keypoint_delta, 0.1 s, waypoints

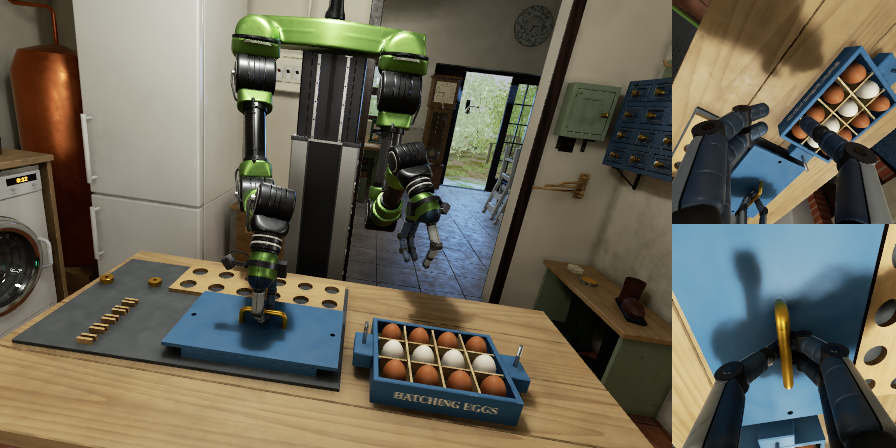R -104 441 669, 1 100 9, 7 -9 99, 0, tips 0 -4 144, 12 3 146, -12 2 146. L 230 324 788, 7 99 -13, 47 -14 -87, 34, tips 0 26 145, 12 -25 147, -12 -25 146. Base. Camera 501, 4 32 95, 99 -12 0

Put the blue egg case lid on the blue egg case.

R500430500501499499501500499t500523485i500480489m500480489 L499500500500500505504499497t500499500i500500500m500499501 B500499500
